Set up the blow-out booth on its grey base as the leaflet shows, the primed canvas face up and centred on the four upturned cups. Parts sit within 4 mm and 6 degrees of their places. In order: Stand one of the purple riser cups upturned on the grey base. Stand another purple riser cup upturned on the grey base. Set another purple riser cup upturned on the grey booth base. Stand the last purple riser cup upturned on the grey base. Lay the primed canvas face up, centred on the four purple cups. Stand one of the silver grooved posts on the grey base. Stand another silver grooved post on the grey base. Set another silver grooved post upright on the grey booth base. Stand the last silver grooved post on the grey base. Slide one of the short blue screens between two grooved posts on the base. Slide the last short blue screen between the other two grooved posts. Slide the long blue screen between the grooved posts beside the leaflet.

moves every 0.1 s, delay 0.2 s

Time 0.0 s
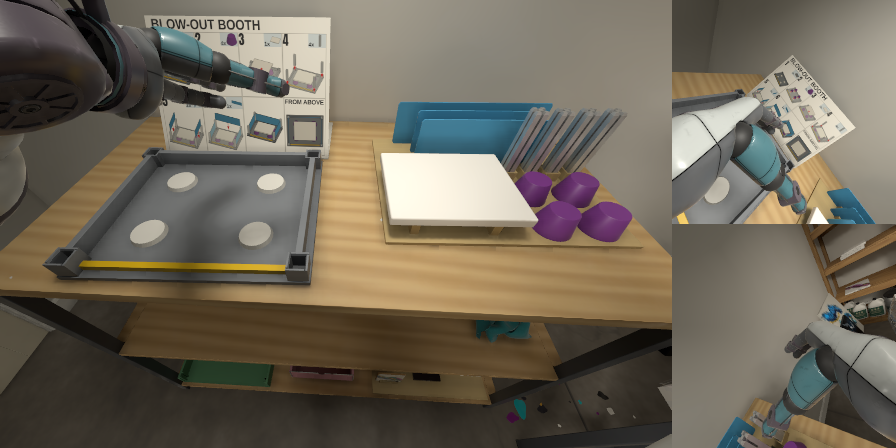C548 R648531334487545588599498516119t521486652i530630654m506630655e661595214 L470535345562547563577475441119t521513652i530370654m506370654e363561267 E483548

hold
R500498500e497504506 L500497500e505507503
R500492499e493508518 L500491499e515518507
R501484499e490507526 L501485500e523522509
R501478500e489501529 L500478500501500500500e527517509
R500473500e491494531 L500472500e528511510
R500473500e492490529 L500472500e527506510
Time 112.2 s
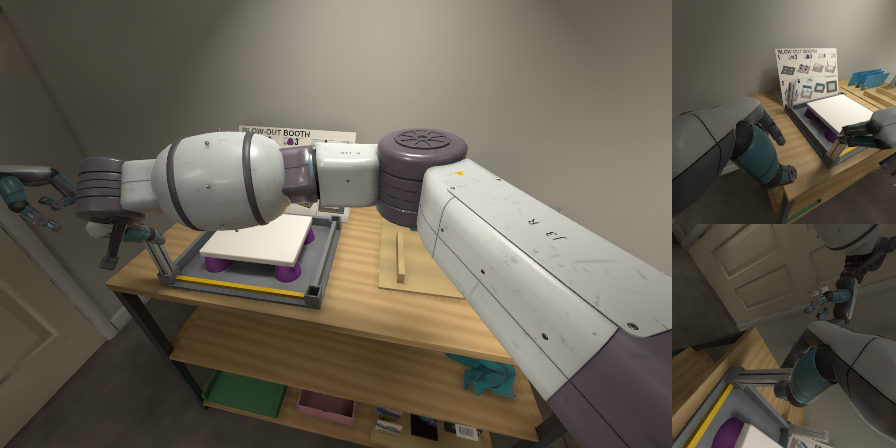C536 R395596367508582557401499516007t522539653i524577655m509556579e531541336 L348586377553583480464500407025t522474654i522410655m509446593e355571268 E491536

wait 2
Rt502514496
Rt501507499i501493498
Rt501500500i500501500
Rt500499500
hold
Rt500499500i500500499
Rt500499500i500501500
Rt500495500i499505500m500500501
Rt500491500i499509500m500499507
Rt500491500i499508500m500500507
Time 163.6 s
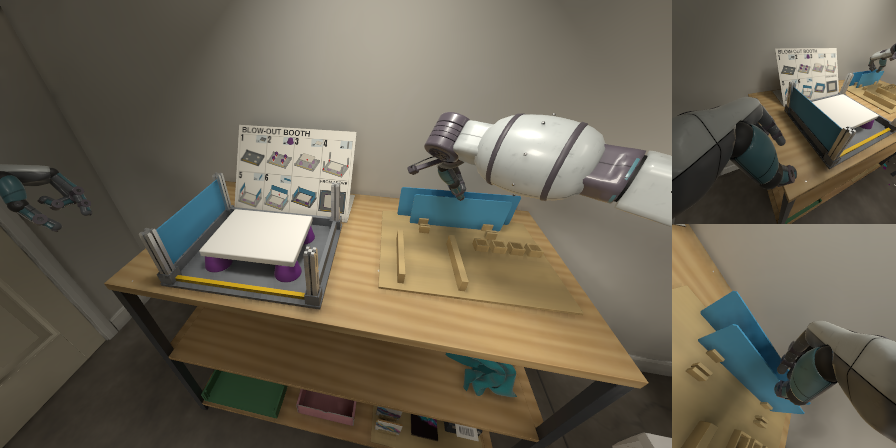C536 R593597424552585495514497599014t521541653i529575654m506575654e634545311 L348586377553583480464500407025t522474654i522410655m509446593e355571268 E491536

R508519500
R508516500t500503500i500499500m500499500
R508514500t500504500i500496500m500496500
R506511501500499500500t500504499i500499500m500499500
R503506502t500501500m500499500
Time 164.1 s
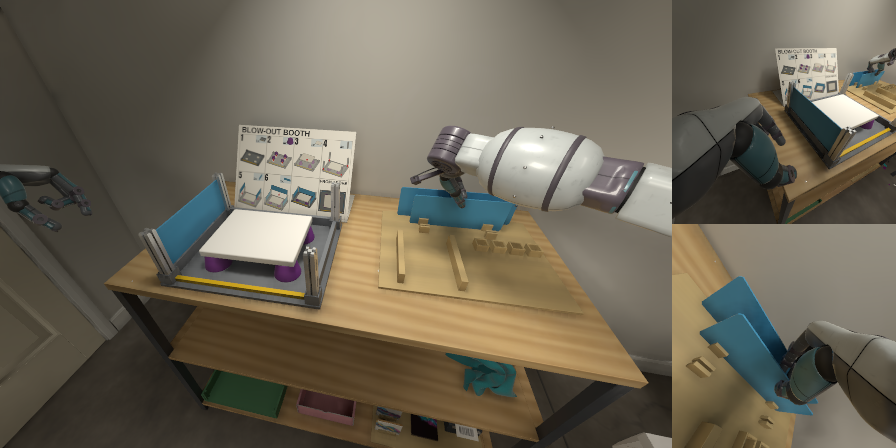C536 R597605424552585495514497599010t521543653i529574654m506573654e635548309 L348586377553583480464500407025t522474654i522410655m509446593e355571268 E491536

R501502501i501500500
Rt500503499i500497499m500499499
Rt500501500i500499500m500499500
Rt500504500i500497500m500496500
Ri500497501
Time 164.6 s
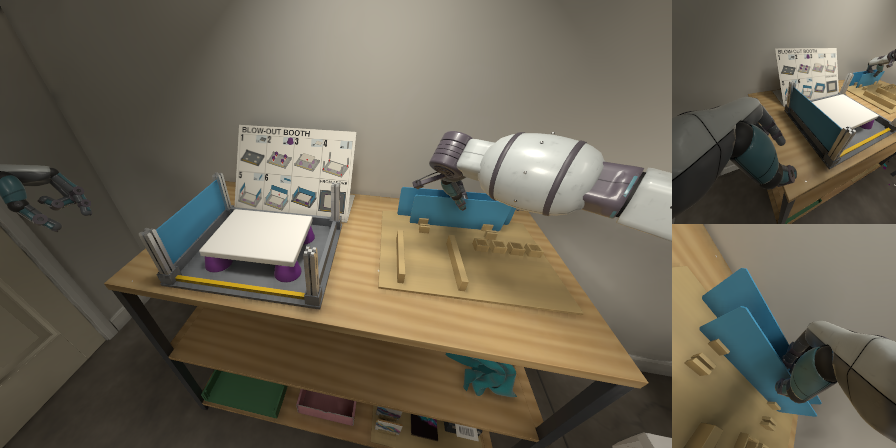C536 R597607425552585496513497599005t521546653i530572654m506572654e636549309 L348586377553583480464500407025t522474654i522410655m509446593e355571268 E491536

Rt500504500i500496500m500495500
Rt500501500i500495500m500495500
Rt500502499i500499499m500500499
Rt501506498i500497499m500500499
Rt501510497i500496498m500499499
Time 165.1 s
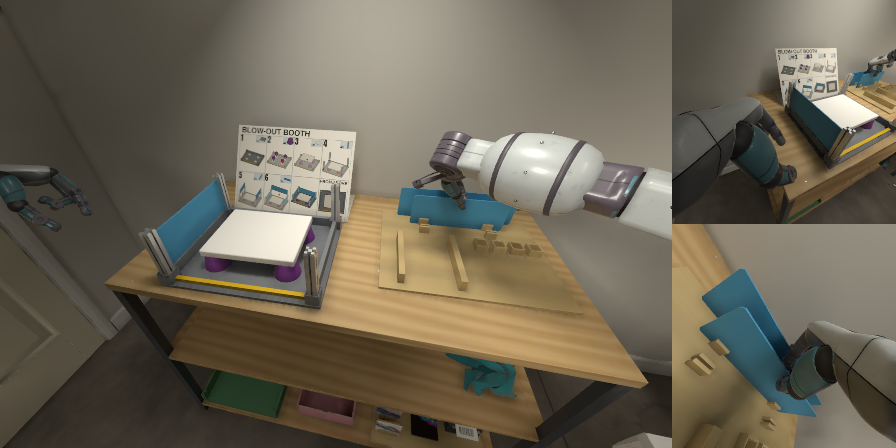C536 R597607425552585496513497599000t521547653i530568655m506568654e636549309 L348586377553583480464500407025t522474654i522410655m509446593e355571268 E491536

Rt501510497i500494498
Rm500497499
R500499500
R500491500e501493499
R500480499
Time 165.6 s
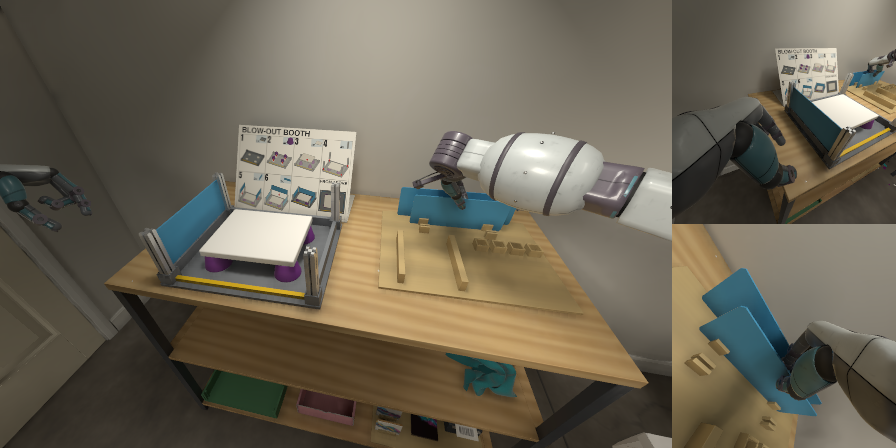C536 R597607425552585496513497599000t522549653i530568655m506568654e635549309 L348586377553583480464500407025t522474654i522410655m509446593e355571268 E491536

R497469496
R494463491
R490455488e503483498
R487451484e502480499
R482450482500498500500e502479498
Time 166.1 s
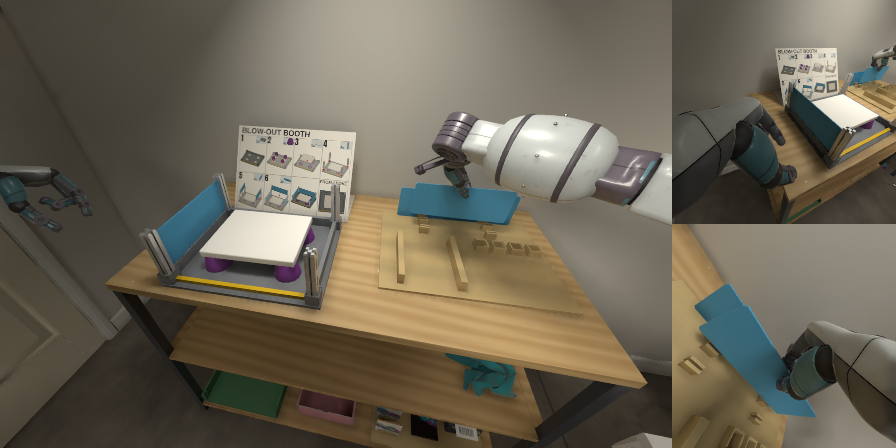C536 R595591422552585496513496599000t522549653i530568654m506568654e637543308 L347586377553583480464500407025t522474654i522410655m509446593e355571268 E491536

R477451482500495500500
R469455482499490500500
R463464482499486500500
R459471484499483500500
R459476486499481500500e499489500
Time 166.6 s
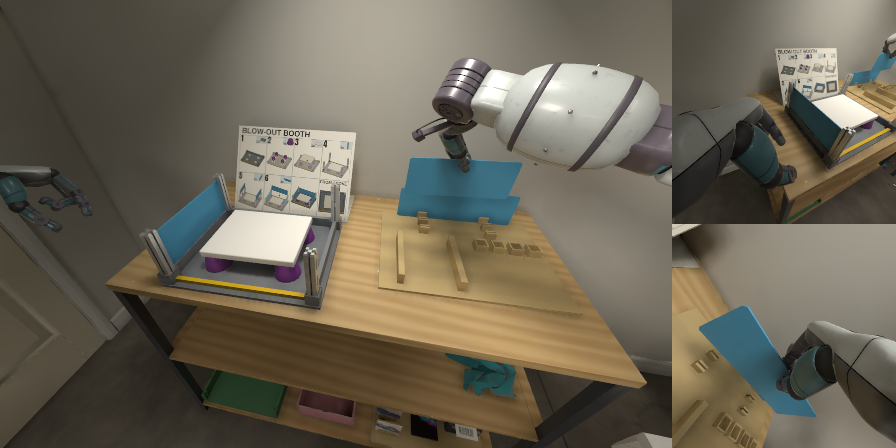C536 R581568413552585504499496600000t522549653i530568654m506568654e638535307 L347586377553583480464500407025t522474654i522410655m509446593e355571268 E491536

R458481487499481500500e498490501
R458483487500481500500e497493502
R458487487500480501500e499498501
R460491487500480501500e500498500
R460495486499481501500e499499501
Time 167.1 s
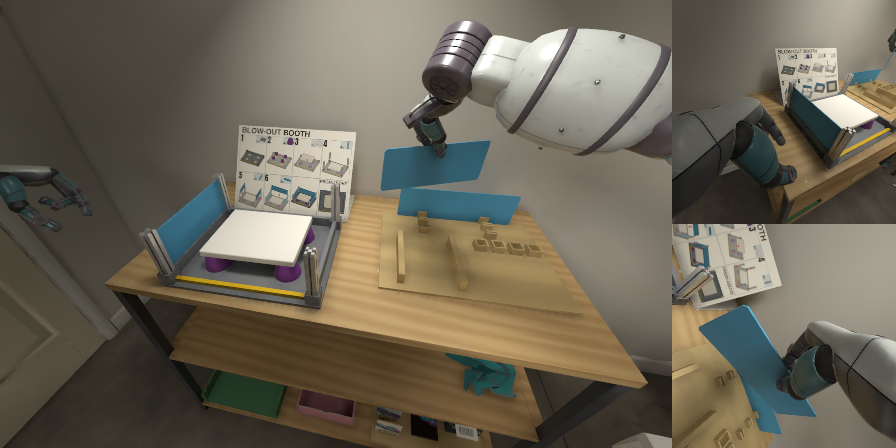C536 R557556405547585523462496592000t522549653i530568654m506568654e637530307 L348586377553583480464500407025t522474654i522410655m509446593e355570268 E491536

R460496487499481501500e495499504
R460500487500480501500e495501504
R459502487500480500500e496502504
R460501488500480500500e495503505
R459501488499480501500e492502507
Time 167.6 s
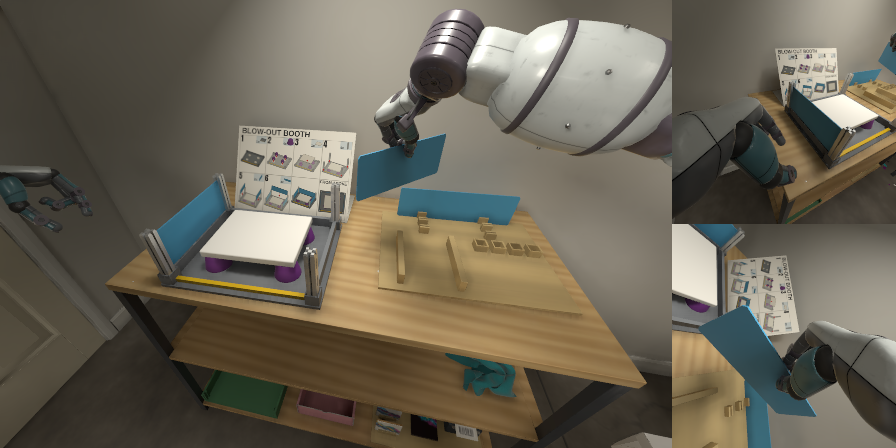C536 R538556400538585537435497576000t522549653i530568654m506568654e635531309 L348587377553583480464500407025t522474654i522410655m509446593e355571268 E491536

R460501487499481501500e492502507
R460500488500480501500e492503507
R460500488500480501500e490502508
R461502488500480501500m501496498e488502509
R460501488500480501500
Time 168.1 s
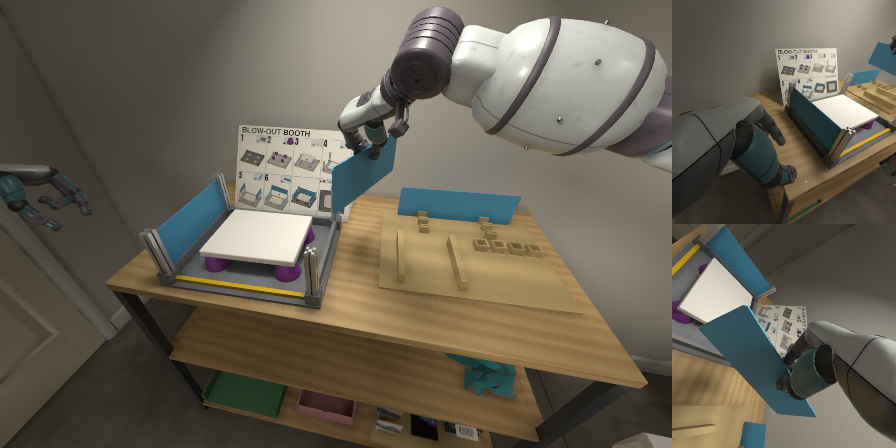C536 R516556393523585547412497548000t522549653i530568654m506568654e630532313 L347586377553583480464500407025t522474654i522410655m509446593e355571268 E491536

R461503489499481501500
R466508491499483500500
R473515492500486500500
R484517494500492500500
R493513497500496500500
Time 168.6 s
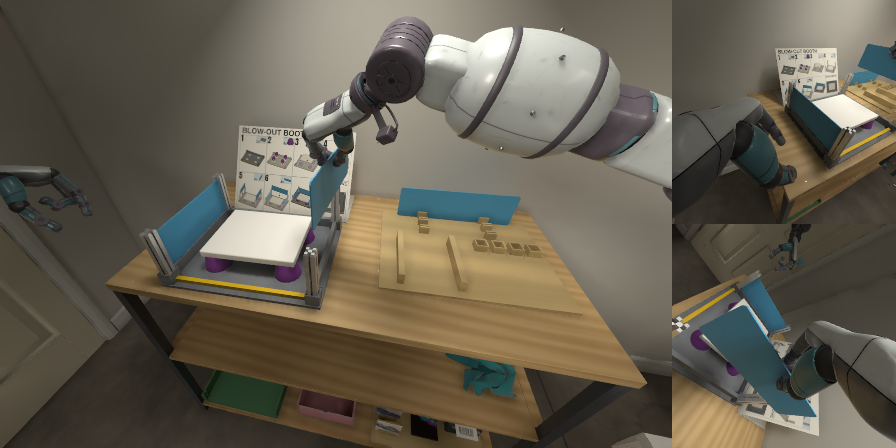C536 R497560388507585552402497518000t522549653i530568654m506568654e624535318 L348587377553583480464500407025t522474654i522410655m509446593e355571268 E491536

R499507499
hold
hold
hold
R499505500499499501500
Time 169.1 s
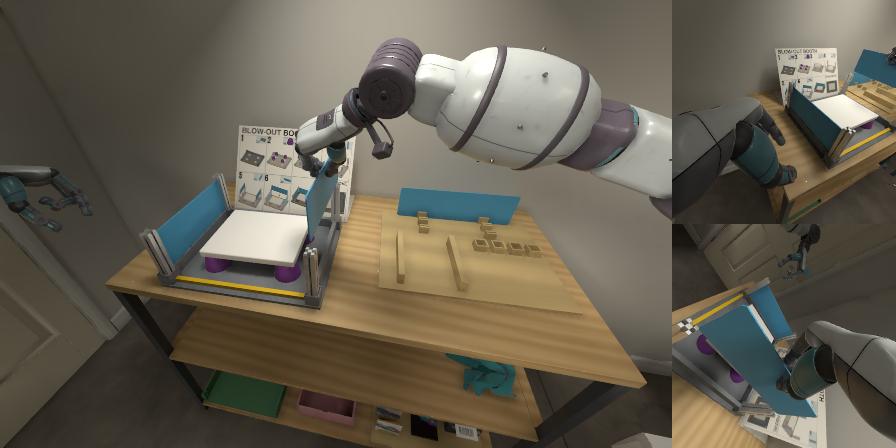C536 R495563387505585552401497515000t522549653i530568654m506568654e623537319 L347586377553583480464500407025t522474654i522410655m509446593e355571268 E491536

R498510500499498501500e502502499
R499511500500498500500
R500509500
R500509499
R500508499
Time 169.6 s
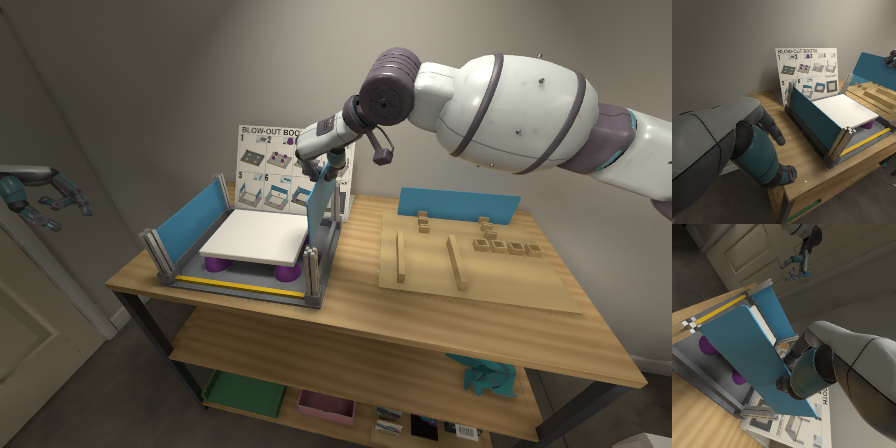C536 R495567387503586552401496512000t522549653i530568654m506568654e623537319 L348586377553583480464500407025t522474654i522410655m509446593e355571268 E491536

R500505500
hold
hold
hold
R500509499
R500519500
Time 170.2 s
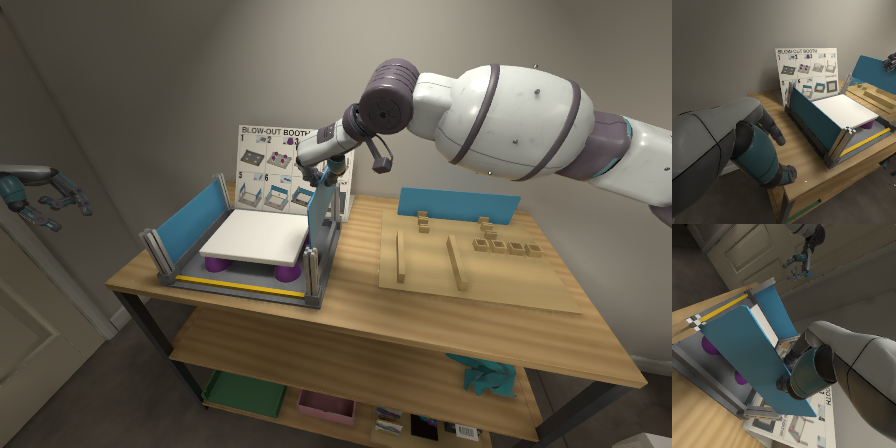C536 R495569387503586552401496512000t522549653i530568654m506568654e624539318 L347586377553583480464500407025t522474654i522410655m509446593e355571268 E491536

R500526500
R500527500
R500528500e503511498
R500528500500499500500e502510498
R500527499e502511498
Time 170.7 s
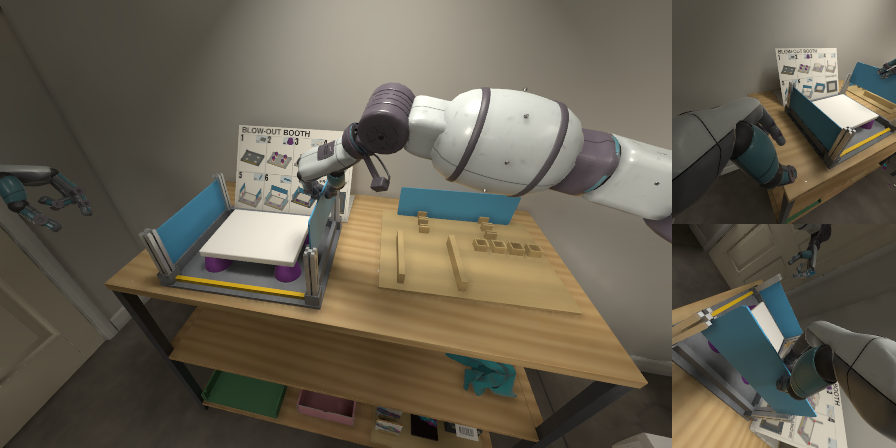C536 R495580387503586551401496512000t522549653i530568654m506568654e624545318 L348586377553583480464500407025t522474654i522410655m509446593e355571268 E491536

R500527500
R500526500
R500521500
R500516499
R500510499
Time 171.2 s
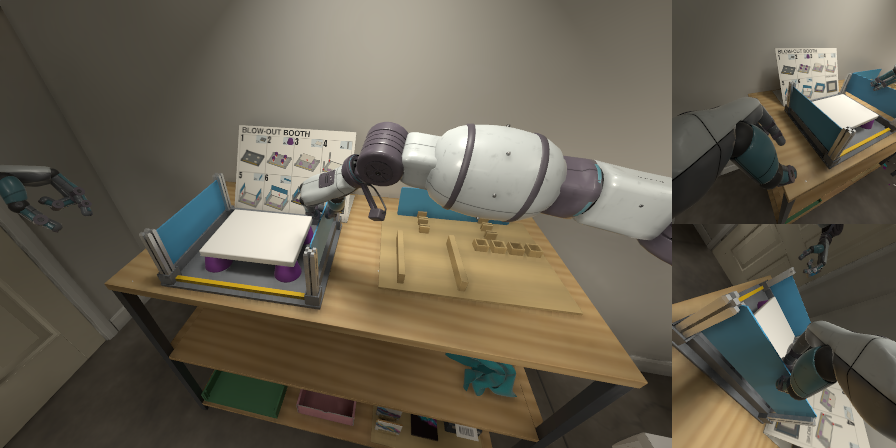C536 R494594387503586551401497512000t522549653i530568655m506568654e625551317 L348586377553583480464500407025t522474654i522410655m509446593e355571268 E491536

R500505500
hold
hold
R500501500t501506498i499496499m500497499
Rt500502500i500499500m500499500
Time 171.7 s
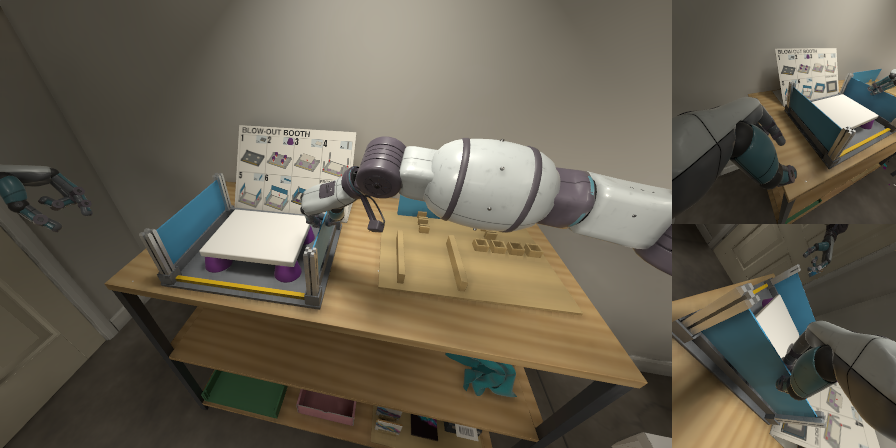C536 R494598387503586551401496512000t521548653i530569655m506569655e625553317 L347586377553583480464500407025t522474654i522410655m509446593e355571268 E491536

Rt500499500i500501500m500501500
hold
Rt500499500i500501500m500501500
Ri500501500m500501500
Rt500497500i500503500m500503500
Rt500493500i500506500m500507500
Rt500493500i500506500
hold
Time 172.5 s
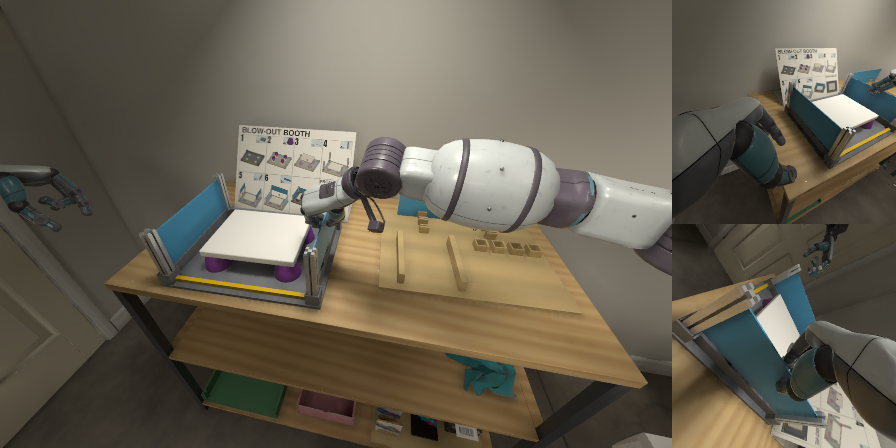C536 R494598387503586551401496512008t521544653i530573655m506573654e625553317 L348586377553583480464500407025t522474654i522410655m509446593e355571268 E491536

hold
hold
R500498499
R500489496
R501479494t500501500i500498500m500499500
R505471494499502502500t500504499i500497499e506485497
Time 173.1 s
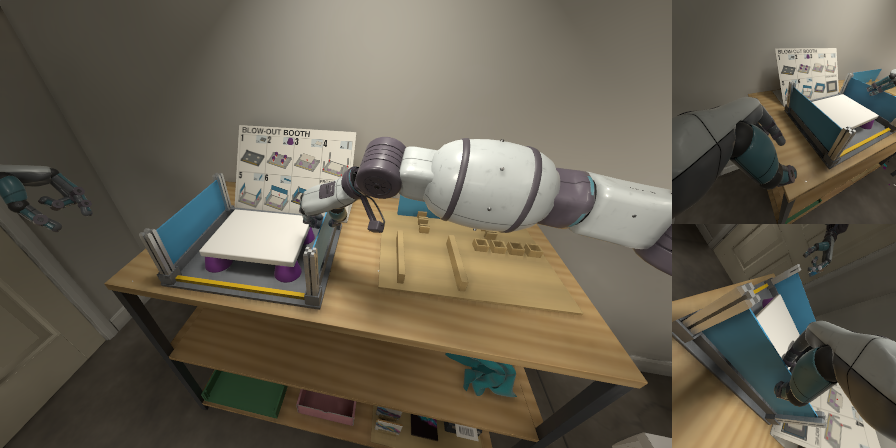C536 R494597386503586551401496512016t521540653i530577655m506576654e625552317 L348586377553583480464500407025t522474654i522410655m509446593e355571268 E491536

R512470497497505503500t500501500i500499500
R524474506495509506500
R534482514494512509500
R541487519493514510500
R542489520493514510500e523498480
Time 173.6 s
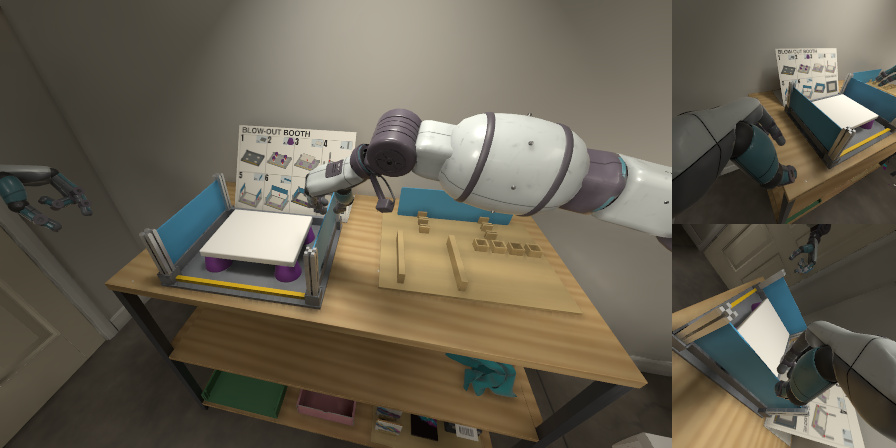C536 R504583387501589546403489524014t521541653i530575655m506576654e632547312 L348586377553583480464500407025t522474654i522410655m509446593e355571268 E491536

R541492518493514510500e522497480
R541494518493514510500
R542497518493514510500
R543500518493515510500
R544502518493515510500
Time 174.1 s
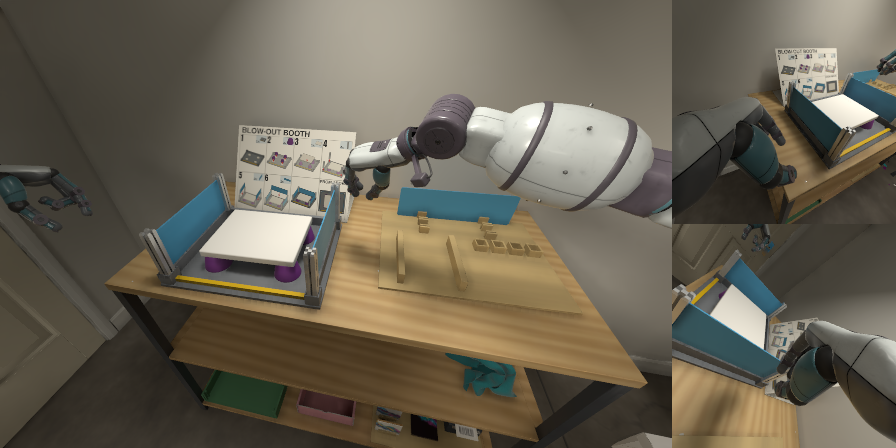C536 R523579396496594535415478547014t521541653i530575655m506575654e643548302 L348586377553583480464500407025t522474654i522410655m509446593e355571268 E491536

R544503517493514510500e516500481
R544502517493514509500e515498482
R543501517493514509500e513499484
R543503517493514510500e511501486
R544502517493515510500e511501485
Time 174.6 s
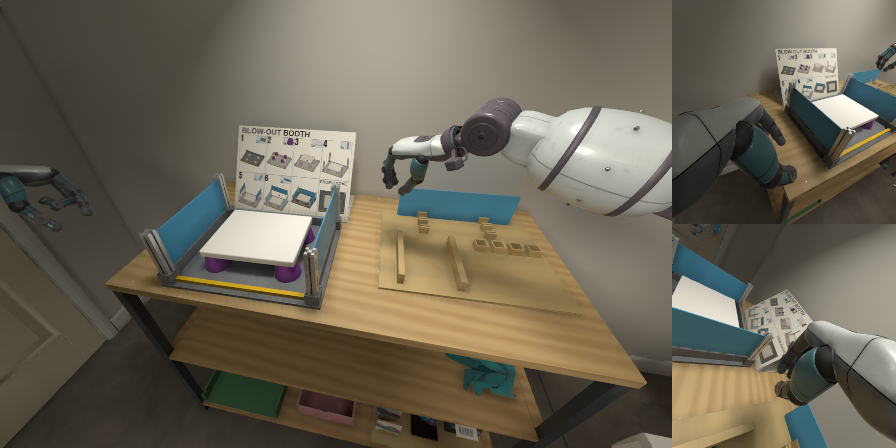C536 R546581404486596524435473571014t521541653i530575655m506575654e651548292 L347586377553583480464500407025t522474654i522410655m509446593e355571268 E491536

R545503517493515510500e509501487
R544503517493514509500e507500490
R544504517493514509500e507500490
R543503516493514510500e506500491
R544502516493515510500
